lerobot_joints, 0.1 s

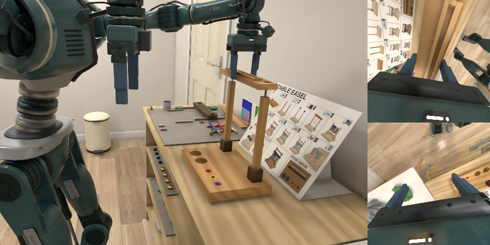R joints -11 125 25 134 122 -74 50, 303 -265 353, 0 0 -100, 0 100 0, 110. L joints 97 7 -84 47 -90 99 -34, 597 71 335, 0 0 -100, -96 -27 0, 57. Torso joints 481. Base. Camera 411 -822 483, 1 94 -33, 100 1 4
{"right_j1.pos": -11.1, "right_j2.pos": 125.0, "right_j3.pos": 24.6, "right_j4.pos": 133.9, "right_j5.pos": 122.5, "right_j6.pos": -74.1, "right_j7.pos": 50.3, "right_grip.pos": 100, "left_j1.pos": 96.6, "left_j2.pos": 7.2, "left_j3.pos": -84.0, "left_j4.pos": 47.4, "left_j5.pos": -90.0, "left_j6.pos": 99.4, "left_j7.pos": -33.8, "left_grip.pos": 52, "t1.pos": 480.6, "forward.pos": 0.0, "left.pos": 0.0, "turn_left.pos": 0.0}

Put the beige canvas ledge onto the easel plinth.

{"right_j1.pos": -11.0, "right_j2.pos": 124.9, "right_j3.pos": 24.6, "right_j4.pos": 133.9, "right_j5.pos": 122.4, "right_j6.pos": -74.1, "right_j7.pos": 50.3, "right_grip.pos": 100, "left_j1.pos": 96.1, "left_j2.pos": 7.3, "left_j3.pos": -84.1, "left_j4.pos": 47.6, "left_j5.pos": -90.2, "left_j6.pos": 98.9, "left_j7.pos": -33.8, "left_grip.pos": 43, "t1.pos": 480.7, "forward.pos": -0.1, "left.pos": 0.0, "turn_left.pos": 0.0}
